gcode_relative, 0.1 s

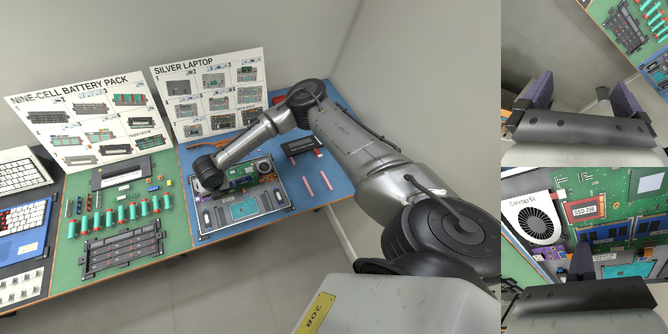R 457 -150 32, 0 0 -100, -50 -87 0, 0. L 512 403 416, 0 0 -100, 0 -100 0, 94. Base. Head -48 62. Camera 203 -48 693, 31 -35 -88, -74 -67 0

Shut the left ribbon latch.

T1 G91 G1 X0.2 Y0.1 Z5.5 A0.0 B0.0 C0.0 S0.3
